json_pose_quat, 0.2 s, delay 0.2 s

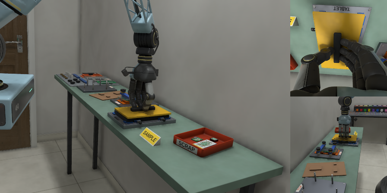R 595 250 67, 1 -4 -100, -27 96 -4, 16, tips 0 -26 175, 30 13 177, 0 13 178, -30 13 178. Camera 333 -782 360, 25 94 -23, 97 -23 8
{"arm": {"position": [0.595, 0.250, 0.067], "rotation": [0.003, -0.134, 0.991, -0.021], "gripper": 0.016, "thumb": [0.000, -0.026, 0.175], "index": [0.030, 0.013, 0.177], "middle": [0.000, 0.013, 0.178], "ring": [-0.030, 0.013, 0.178]}}

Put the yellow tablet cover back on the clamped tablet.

{"arm": {"position": [0.593, 0.255, 0.060], "gripper": 0.001, "thumb": [0.000, 0.003, 0.163], "index": [0.030, -0.003, 0.171], "middle": [0.000, -0.003, 0.171], "ring": [-0.030, -0.003, 0.171]}}
